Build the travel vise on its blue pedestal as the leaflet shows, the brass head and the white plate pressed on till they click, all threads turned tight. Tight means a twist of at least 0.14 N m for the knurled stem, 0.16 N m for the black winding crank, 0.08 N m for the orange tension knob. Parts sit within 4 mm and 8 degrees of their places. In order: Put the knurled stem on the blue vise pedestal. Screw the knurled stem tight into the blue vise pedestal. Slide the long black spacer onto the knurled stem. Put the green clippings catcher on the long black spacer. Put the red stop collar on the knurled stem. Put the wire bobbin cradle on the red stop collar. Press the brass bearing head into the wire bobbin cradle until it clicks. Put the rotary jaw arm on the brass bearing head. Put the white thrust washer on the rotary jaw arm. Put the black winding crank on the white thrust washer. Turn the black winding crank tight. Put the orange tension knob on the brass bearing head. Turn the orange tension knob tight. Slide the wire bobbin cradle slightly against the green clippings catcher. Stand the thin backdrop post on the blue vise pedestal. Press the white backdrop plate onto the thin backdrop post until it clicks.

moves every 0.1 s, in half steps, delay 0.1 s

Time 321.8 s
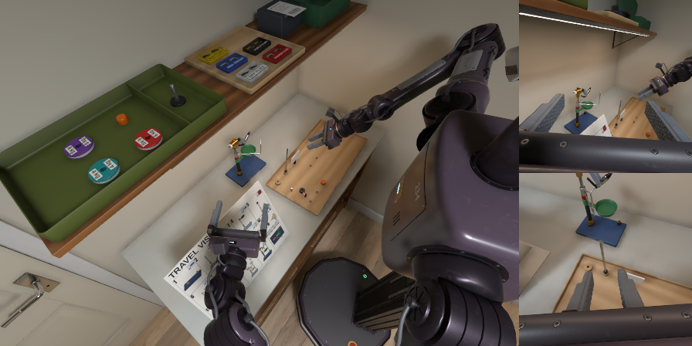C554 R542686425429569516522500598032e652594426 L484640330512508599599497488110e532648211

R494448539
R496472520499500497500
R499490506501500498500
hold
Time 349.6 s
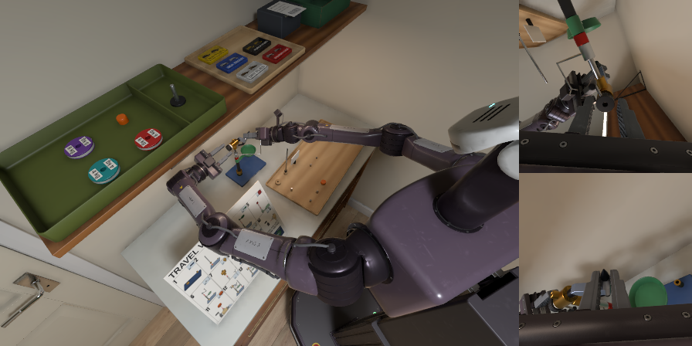C554 R476692442411535530546571553012e609653393 L460687419566500575433454558032e470651313

hold
hold
hold
L511498505
L514500512
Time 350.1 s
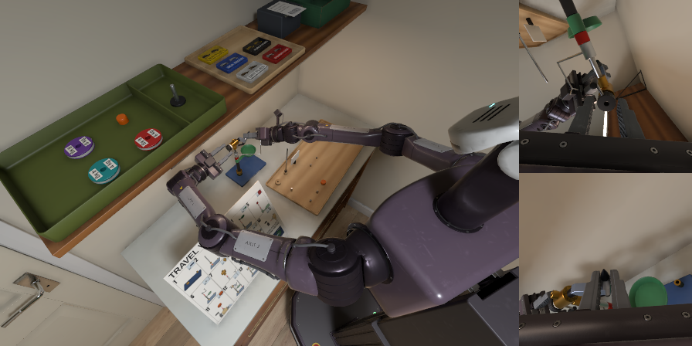C554 R476692442411535530546571553012e609653393 L460687419566500575433454558032e470651312

L512498508
L509496501500500500469
L508498498
L507498497
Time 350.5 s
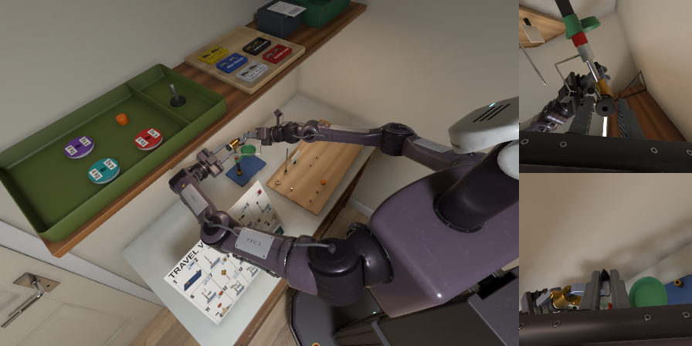C554 R476692442411535530546571553012e609653393 L462687422566500575433454558032e471651314

hold
hold
hold
L506496494503500502500
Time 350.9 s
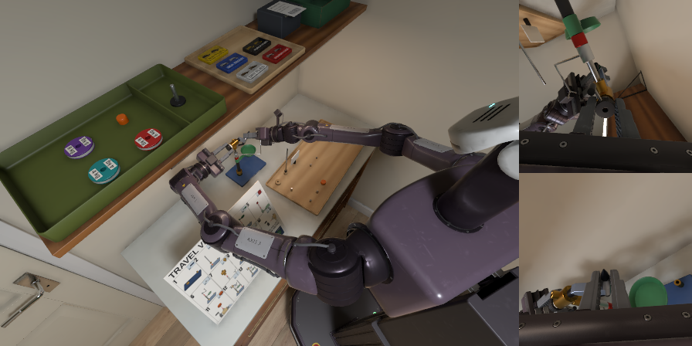C554 R476692442411535530546571553012e609653393 L462687422566500575433454558024e471651315

L505496496515500517500
L507496497530500535500
L505496496546500550500
L505496496557500562500
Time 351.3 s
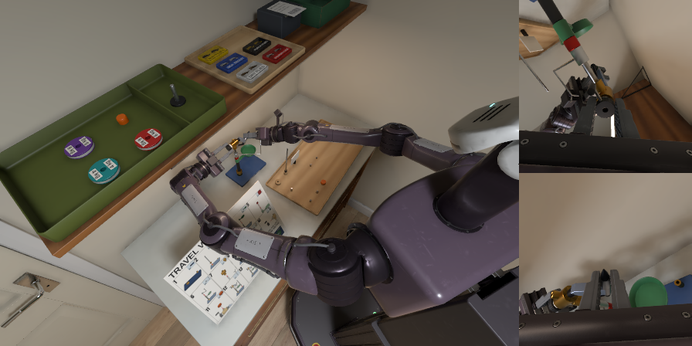C554 R476692442411535530546571553012e609653393 L462687422566500575441439552024e470652313

L505496496559498566500
L508496496559498566500
L507496497559500566500
L507496497559500566500
